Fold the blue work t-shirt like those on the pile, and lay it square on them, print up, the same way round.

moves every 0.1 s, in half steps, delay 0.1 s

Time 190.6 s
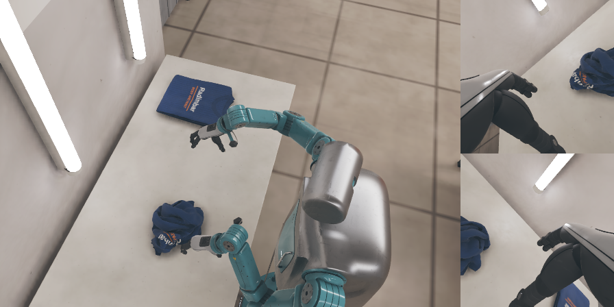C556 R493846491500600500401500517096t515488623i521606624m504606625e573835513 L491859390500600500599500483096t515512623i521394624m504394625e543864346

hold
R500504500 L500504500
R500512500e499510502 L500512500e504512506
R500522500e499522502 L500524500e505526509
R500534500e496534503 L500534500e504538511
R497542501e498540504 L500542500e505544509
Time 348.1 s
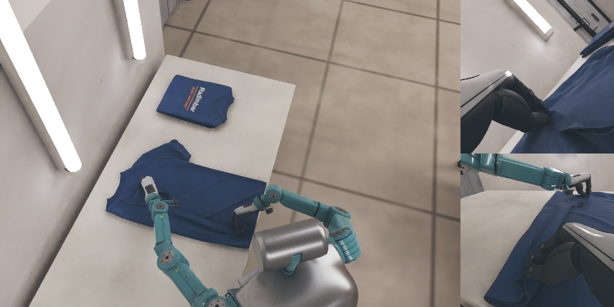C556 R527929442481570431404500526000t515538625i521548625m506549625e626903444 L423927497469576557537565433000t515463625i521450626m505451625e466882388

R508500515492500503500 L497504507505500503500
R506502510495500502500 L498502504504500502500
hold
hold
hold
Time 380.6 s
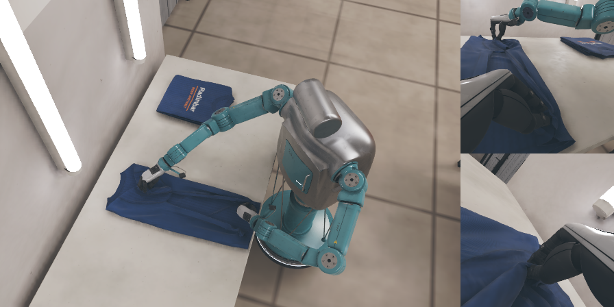C556 R423926487466592480421461453000t515537625i521551626m507552625e508891561 L538928470521569569596500471000t515465625i521450625m508451624e608878389

R503502488501502498500 L500500491e501494498
R504502491 L499502493
R503500495501500498500
hold
R500500500
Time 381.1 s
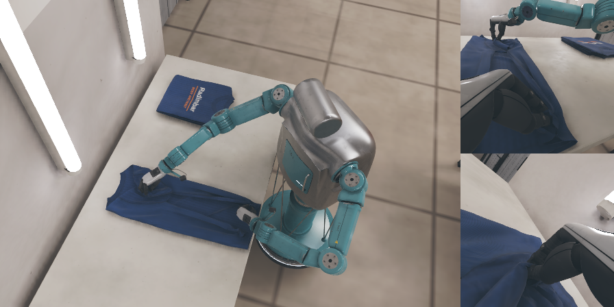C556 R424926485468593481420463453000t515537625i521551626m507552625e508890559 L537928468521569569596500471000t515465625i521450625m508451624e609878389

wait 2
Ri497474486 L501498498t505460480
Rt503530486i498484492m497495496 Lt503472488i498514493m497503497
R500498500t501504496i500505499m497509499 L501500498t501498498i500491501m496486501
Rt500486499i499518501m499519501 L501500498t500517500i500478501m497475501
Rt500482499i499522499m499520501 Lt500521500i499476500m498478500
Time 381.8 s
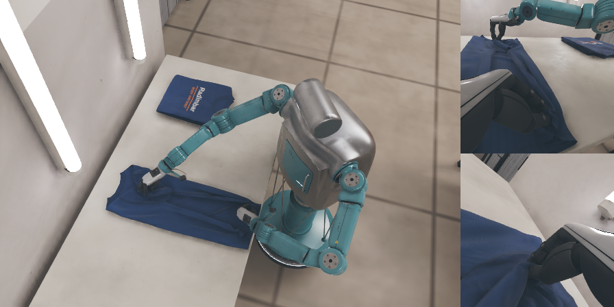C556 R424926485468593481420463453000t515538625i522552626m505554624e508890559 L538928468521569569596500471001t515463624i524449626m506446625e609878389

R500498500t500480500i499520499 L503498499i498479499m499484500
Rt500492500i500508499m499505500 L503498499t500508500i499490499m499494500
R500498500 Lm500498500
Rt500501501 L501500498i500501500
R500498500i500499500 Li500501500
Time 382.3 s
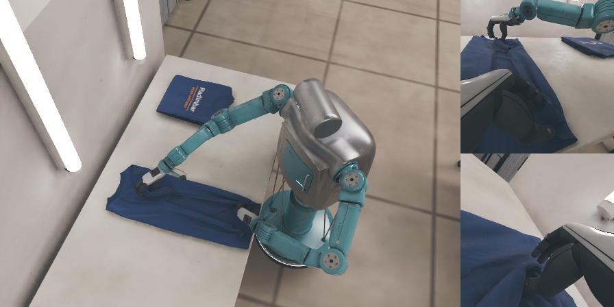C556 R424925485468593481420463453038t515520624i521573625m504573625e508890559 L538928468521569569596500471045t515483625i521423625m504423625e609877389

L501498498t500499500
hold
L500500500
hold
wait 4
R497500488499500502500 L501498498
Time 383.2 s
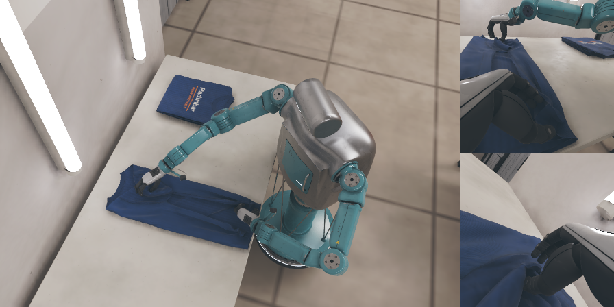C556 R424925485468593481420463453037t515521625i521573625m504573625e508890559 L538928467521569569596500471044t515483625i521424625m504423625e610877389

R493500477498500504500 L498494495497500501500
R491498467497500505500 L497488488492500503500
R492496461497500507500 L496480485489500504500
R494494462495500511500 L495468482484500506500
R495494464493500510500 L494460480479500507500
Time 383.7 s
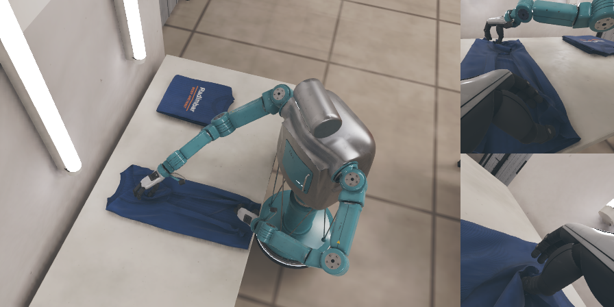C556 R423925477464591479422458454037t515521625i521573625m504573625e509890551 L537925465519574565596500471044t515483625i521424625m504423625e610872387

R498490477 L494458484479500507500
R503484490 L495460491480500506500
R504476500503500499500 L496462494482500505500
R505470503504500495500 L497462496485500504500e491464496
R510460503503500493500 L497462496485500504500
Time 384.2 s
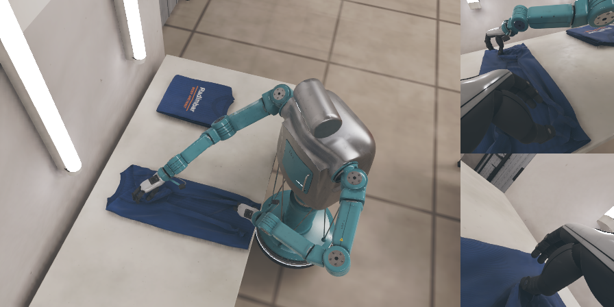C556 R423920473461590478423455455037t515521625i521573625m504573625e508888549 L536914461514585550596500472044t515483625i521424625m504423625e608862385

R513456504503500493500 L496464498482500505500
R516448508503500495500e485482522 L498464499482500505500
R517444510503500495500 L498466499484502506500
R516450512 L497472501487502505500
R513460511502498496500 L499480502490500502500
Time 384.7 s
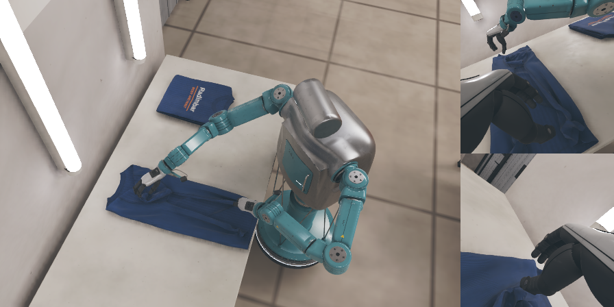C556 R427907475466592480421461453037t515521625i521573625m504573625e505884554 L535905460510593536596500471044t515483625i521424625m504423625e605855385

R505478507 L499490502
R502492501501500498500
hold
hold
hold
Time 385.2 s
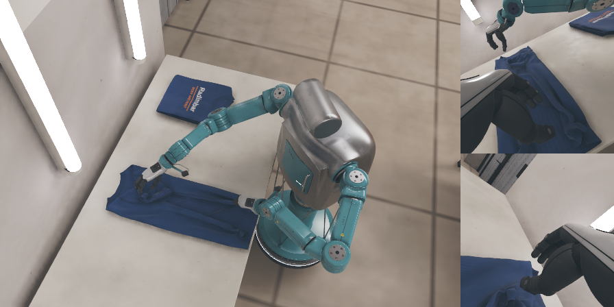C556 R428903476468593481420463453037t515521625i521573625m504573625e504883555 L535903460510594533596500471044t515483625i521424625m504423625e605854385

R501504512497504496500
R504508524494508490500
R506512534490512484500
R505516540486516482500
R506520538485518480500
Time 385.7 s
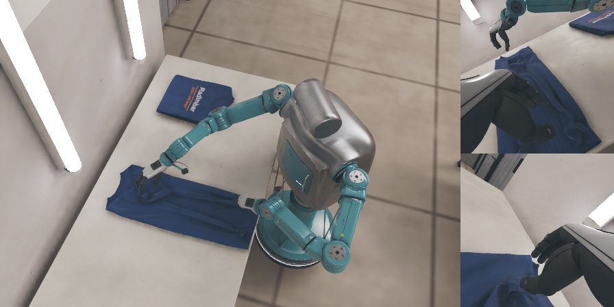C556 R429905482474594478414467460037t515521625i521573625m504573625e506886560 L535903460510594533596500471044t515483625i521424625m504423625e605854385

R504522538485518480500
R504524533485516480500
R504526529485516480500
R502524523485516480500
R502528519487516481500
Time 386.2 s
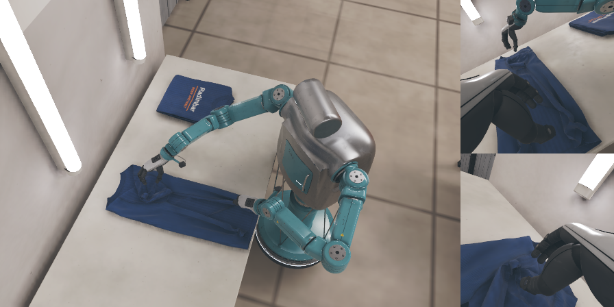C556 R431911490488594467404480479037t515521625i521573625m504573625e508889564 L535903460510594533596500471044t515483625i521424625m504423625e605854385

R501530516491514482500
R502534510493510488500
R502540505495506493500
R502542505499502497500
R503538504501500498500
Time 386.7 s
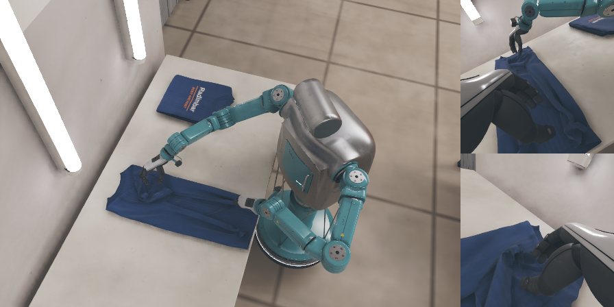C556 R432921493496592461401491489037t515521625i521573625m504573625e510893565 L535903460510594533596500472044t515483625i521424625m504423625e605854385

R501528498501498498500
R499518488
R499508475497500501500
R498504463
R497502456496502503500
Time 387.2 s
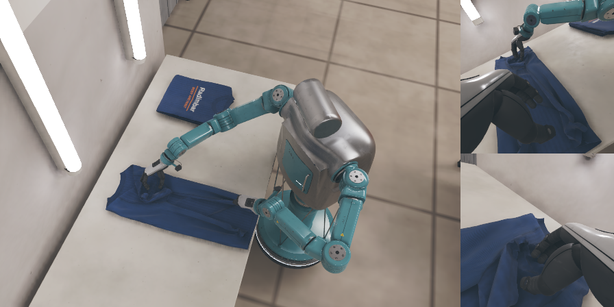C556 R432926491497592461401492489037t515521625i521573625m504573625e511894562 L535903460510594533596500471044t515483625i521424625m504423625e605854385

R495500455
R497502461
R496500462497500501500
R498502463
R498500463496500503500
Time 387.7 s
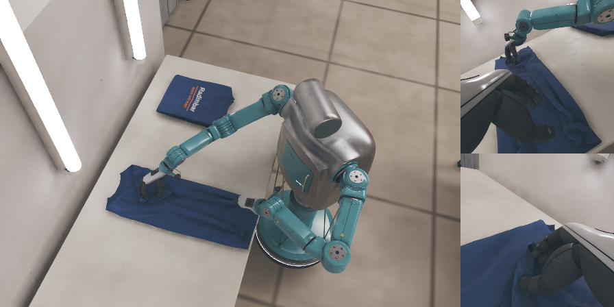C556 R431927479495591459401490490037t515521625i521573625m504573625e510892551 L535903460510594533596500471044t515483625i521424625m504423625e605854385

R498500463
R499500470497502501500
R498498477
R499500488
hold
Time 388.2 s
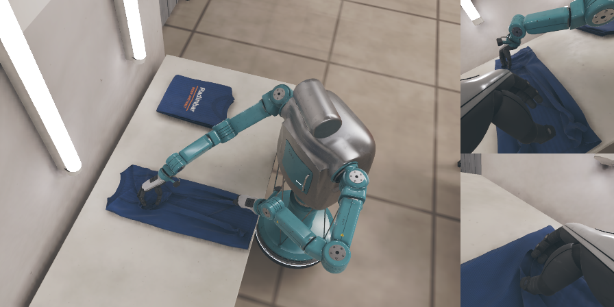C556 R430926471494590457401489490037t515521625i521573625m504573625e510890544 L535903460510594533596500471044t515483625i521424625m504423625e605854385

hold
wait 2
R499502493497500501500
R499502484
R497502474496500500500
R498502468495500502500
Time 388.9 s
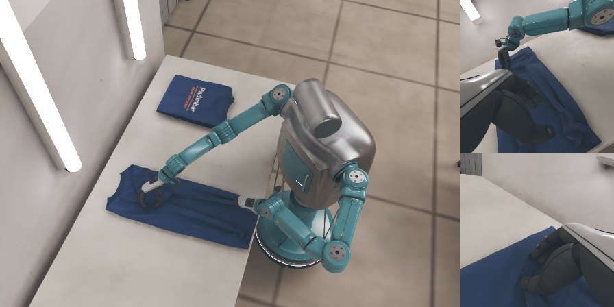C556 R430927468494589455401488491037t515521625i521573625m504573625e510889542 L535903460510594533596500471044t515483625i521424625m504423625e605854385

R497502465494502504500
R495500464492502503500
R496500467490502502500
R498500472490502502500
R502496483495502502500
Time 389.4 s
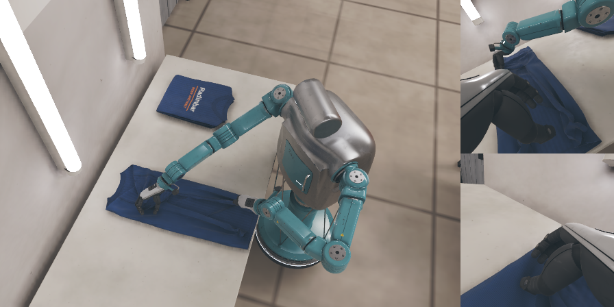C556 R429927460492586450401486493037t515521625i521573625m504573625e511886535 L535903460510594533596500471044t515483625i521424625m504423625e605854385

R503490493499502502500
R506482496502500501500
R507472499504500502500
R512464499504500500500
R512460499504500500500e491496514
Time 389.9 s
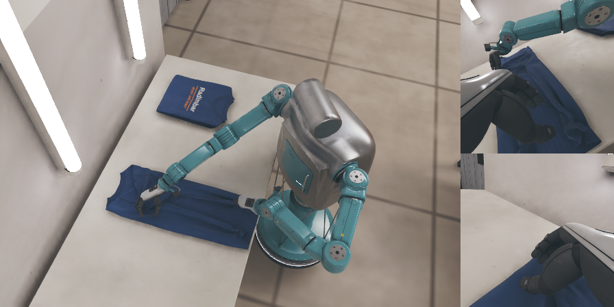C556 R430922457490586449401485494037t515521625i521573625m504573625e511887535 L535903460510594533596500471044t515483625i521424625m504423625e605854385

R510460498
R507468499502500501500
R504482500
hold
hold
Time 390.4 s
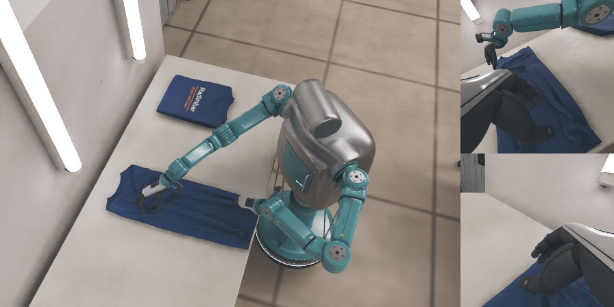C556 R432914457489587451401484494037t515521625i521573625m504573625e510886537 L535903460510594533596500471044t515483625i521424625m504423625e605854385

hold
hold
R517492506504494500500t500504500i500496501m500496500 L501500498497500501500t500495500i500505500m500505500
R535482515508486502500 L500500496495498502500
R553472523512478503500t500502500i500501500m500499500 L499498493492496503500t500495500i500505500
R564468529515474505500t500508499i500496499m500498500 L498498490489494504500t500495500i500504500m500504500
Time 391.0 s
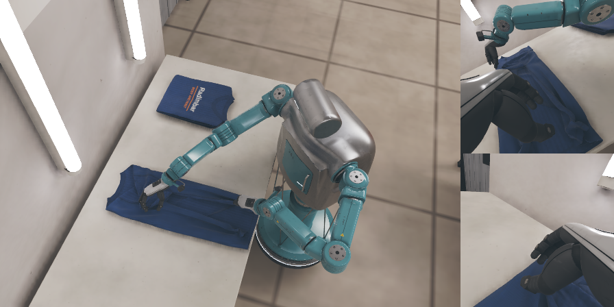C556 R437912459492588454402484486031t515524625i521570626m504570625e510889543 L535903459509595531596500472036t515479625i521428625m504428625e605853385

R570468529518472504500t500501500i500498500m500499500 L499498488489494504500t500492498i500506499
R572472530516470503500i500498500 L500500487489496504500t500499500i500502500m500501500
R575476529516470503500 L498500486488496501500t500494498i500504499m500502499
R575478529518470504500e495496547 L497500483488494501500t501487497i500509498m500505499
R573484528518470504500e494492544 L497500483489494504500t500502500i500499500m500501500
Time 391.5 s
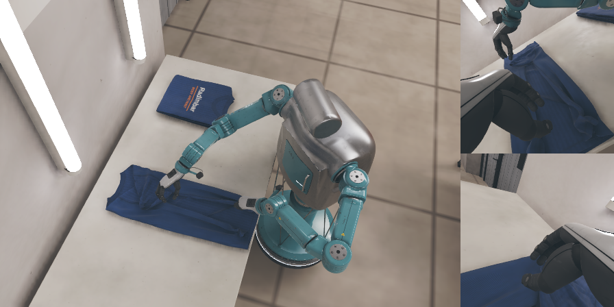C556 R457904468497594466410483459028t515525625i521568625m504569625e509891556 L534903455505598521597500477024t516472623i521434625m504431625e605852385

R573486528516470503500 L497500483489494504500t499506502
R576492528516470503500 L498500481488494501500t499509502m500498501
R574496527516470503500 L498500481488496501500i500497501
R574500527515470501500 L499500479490496502500
R576500528515470501500 L498500477490494502500
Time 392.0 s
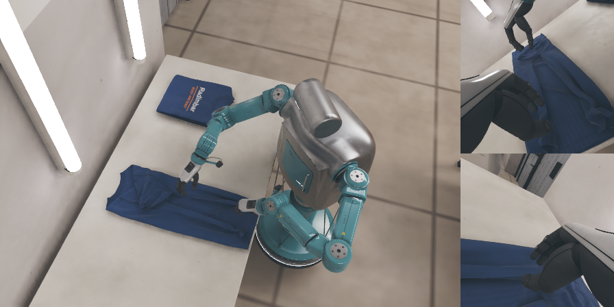C556 R477902476500598481426487434028t515525625i521569625m504569625e509891566 L534903450502599512598500482029t515475624i521432625m504431625e605850384

R576502526514470502500 L496502476490494502500
R576504526514470502500 L495504473490494502500
R576506526515470501500 L496504471490494502500
R573508524515472501500 L496504471493494501500
R561508521513476502500 L496504476493496501500e505492498
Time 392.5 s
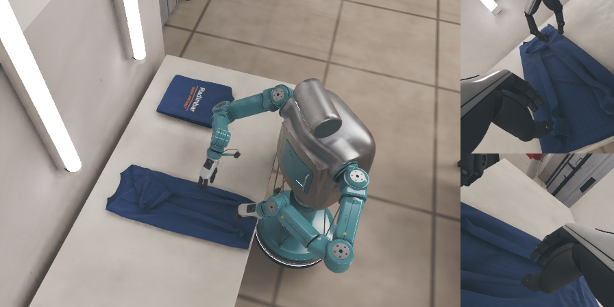C556 R497903484501600494447496415028t515525625i521569625m504569625e509890572 L533904442500600503599500487029t515475624i521431626m504431625e607850384

R547508514511482501500 L498502481493496501500
R525504508504490500500 L498500490
hold
R500500500
hold
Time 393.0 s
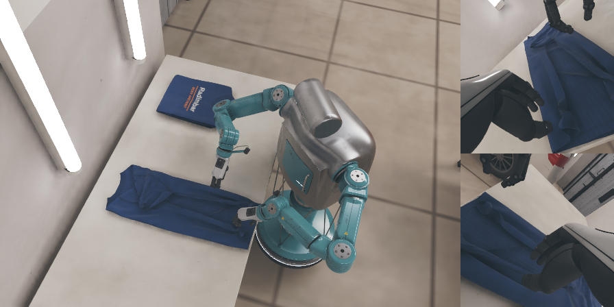C556 R505904487500600500456500410028t515525625i521569625m504569625e510890573 L532904439499600500599500490029t515475624i521431626m504431625e607849384

hold
B500505494
B500513484
B500523473
R501500498502500501500 B501532463
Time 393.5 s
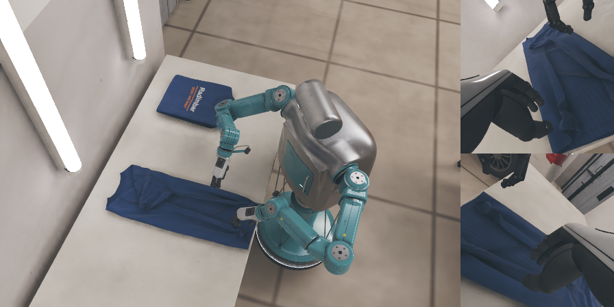C556 R507904488500600500452500412028t515525625i521569625m504569625e515890573 L531904439500600499599500485029t515475624i521431626m504431625e604849380

B502540453
B503547444
B503553437
B504557431
B504561427
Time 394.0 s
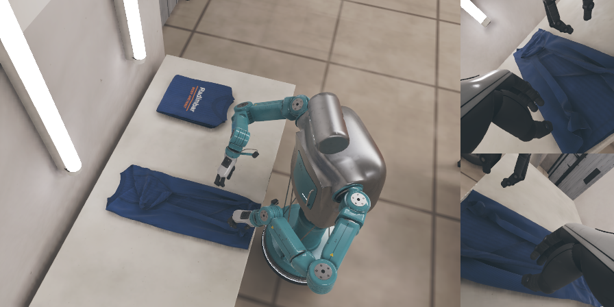C556 R513904489500600500434500425028t515525625i521569625m504569625e540890570 L526904435499600500593500464029t515475624i521431626m504431625e584849362

B505563424
B505564423
B505563424
B504561427
R500500500 B504557431
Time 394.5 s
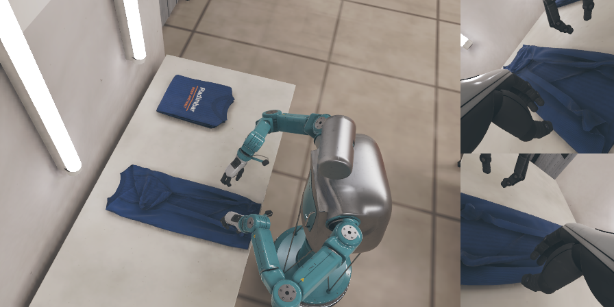C556 R521904488500600500415500447028t515525625i521569625m504569625e571890558 L518904433499600500579500438029t515475624i521431626m504431625e552849346

B504553437
B503547444
B502540452
B501532461
B501524471
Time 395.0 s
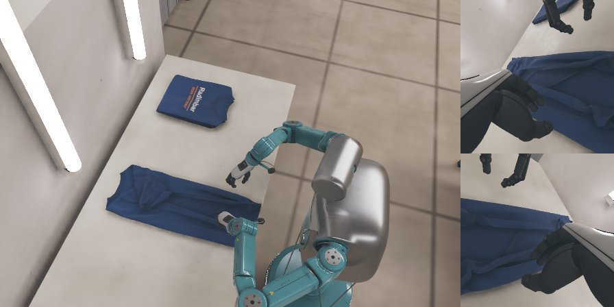C556 R527904485500600500406500466028t515525625i521569625m504569625e589890544 L512904432499600500564500423029t515475624i521431626m504431625e528849341

B500515482
hold
hold
hold
hold
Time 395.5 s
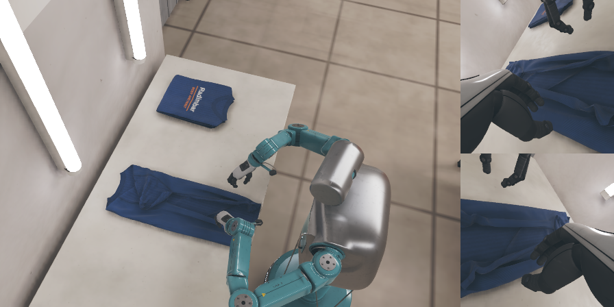C556 R528904486500600500405500469028t515525625i521569625m504569625e592890542 L512904433499600500562500421029t515475624i521431626m504431625e524849340

hold
hold
L500500500
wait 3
R499514497 L500514500
R496530494 L499530502
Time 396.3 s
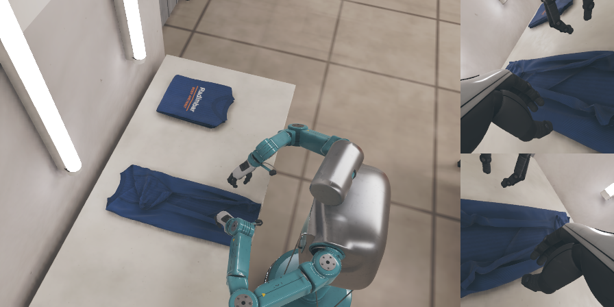C556 R527904485500600500405500469028t515525625i521569625m504569625e592891542 L512904433499600500562501421029t515475624i521431626m504431625e524850340

R494544490 L499544502
R494552490 L499552502
R494554488500498500500 L499554502500498500500
R494556488 L499556502
R493556488 L499556502
